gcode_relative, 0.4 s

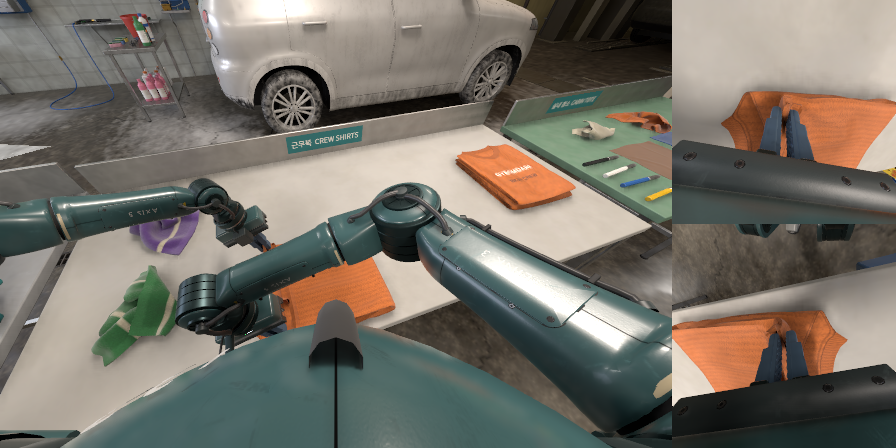R 271 120 880, 11 -31 -94, -29 90 -33, 8. L 490 196 880, 11 -31 -95, 29 -90 33, 8. Base. Head 0 48. Camera 108 0 1391, 67 0 -74, 0 -100 0

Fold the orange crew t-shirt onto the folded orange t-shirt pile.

T1 G91 G1 X-1.8 Y3.7 Z-15.6 A-0.3 B0.0 C0.0 S7.0
T2 G91 G1 X-0.8 Y3.4 Z-16.3 A-0.4 B0.0 C0.0 S7.1
